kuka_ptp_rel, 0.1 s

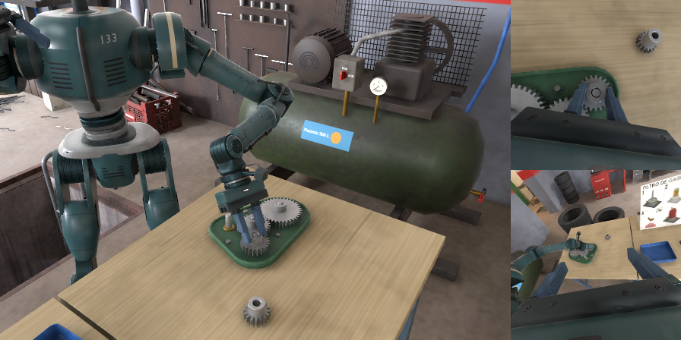R joints 76 42 -24 133 -89 87 37, 357 -84 469, 47 72 -50, 79 -60 -11, 110. L joints 32 58 -49 111 -149 75 69, 492 335 51, 51 19 -84, 37 -93 1, 33. Torso joints 430. Base. Camera 1238 142 671, -84 22 -50, 25 97 0

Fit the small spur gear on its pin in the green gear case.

R: PTP_REL {A1 -0.01, A2 -0.05, A3 -0.08, A4 -0.07, A5 -0.07, A6 -0.01, A7 -0.04}
L: PTP_REL {A1 -0.15, A2 -0.16, A3 -0.12, A4 -0.33, A5 -0.21, A6 -0.30, A7 0.01}
L: GRIP(0.0)
